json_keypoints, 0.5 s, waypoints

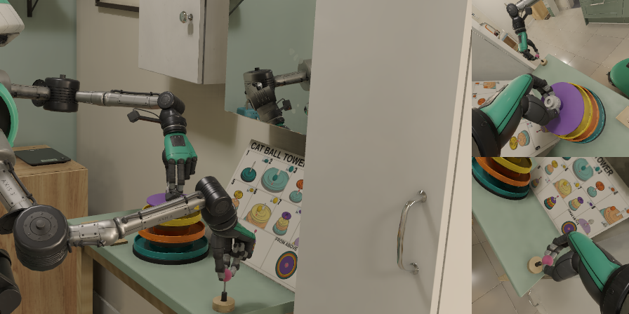R 547 -346 84, -1 0 -100, 74 67 -1, 18, tips 14 29 124, 23 62 125, 6 62 125, -10 43 56, -22 41 51. L 539 8 166, 1 1 -100, 8 100 1, 25, tips 17 -27 124, 23 -67 125, 6 -67 124, -10 -43 56, -22 -42 51. Base. Camera -13 -1717 696, 37 90 -24, 93 -37 5
{"right": {"points": [548.4, -346.1, 204.5, 533.5, -358.8, 84.6, 561.4, -333.4, 84.4], "thumb": [14.3, 29.2, 124.1], "index": [23.4, 61.7, 125.3], "middle": [5.6, 62.2, 125.5], "ring": [-9.7, 42.9, 55.7], "little": [-21.9, 41.4, 51.3]}, "left": {"points": [538.1, 6.6, 286.4, 540.7, 29.9, 166.6, 537.2, -14.6, 166.2], "thumb": [17.0, -27.0, 123.9], "index": [22.9, -66.5, 124.8], "middle": [5.6, -66.6, 123.9], "ring": [-10.0, -43.2, 55.7], "little": [-22.0, -41.9, 50.7]}, "base": [0.0, 0.0, 0.000]}

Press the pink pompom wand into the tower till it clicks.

{"right": {"points": [548.2, -346.2, 204.5, 538.7, -354.0, 84.6, 555.9, -338.3, 84.4], "thumb": [16.2, 53.5, 115.9], "index": [21.8, 50.6, 121.6], "middle": [5.7, 49.3, 120.1], "ring": [-9.8, 43.1, 55.4], "little": [-21.2, 40.6, 52.1]}, "left": {"points": [537.8, 6.8, 286.0, 542.4, 22.2, 166.1, 534.8, -6.5, 165.8], "thumb": [15.8, -60.9, 110.2], "index": [21.0, -48.2, 118.7], "middle": [5.6, -52.2, 118.8], "ring": [-10.1, -43.4, 55.6], "little": [-21.6, -41.9, 50.6]}, "base": [0.0, 0.1, 0.000]}
